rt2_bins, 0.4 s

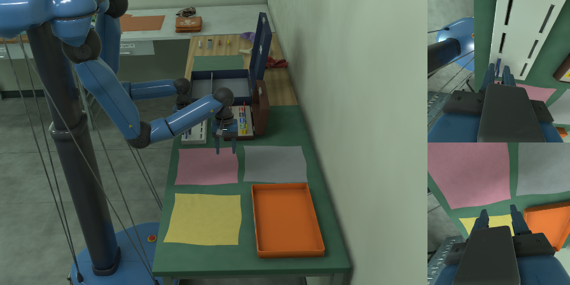R 489 -79 142, 0 0 -100, 100 1 0, 50. L 312 204 52, 0 0 -100, 100 0 0, 20. Base. Camera 505 -1400 1070, -4 83 -56, 100 1 -5

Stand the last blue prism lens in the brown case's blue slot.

0 128 128 128 128 128 128 120 127 128 128 128 128 128 211 128 128 128
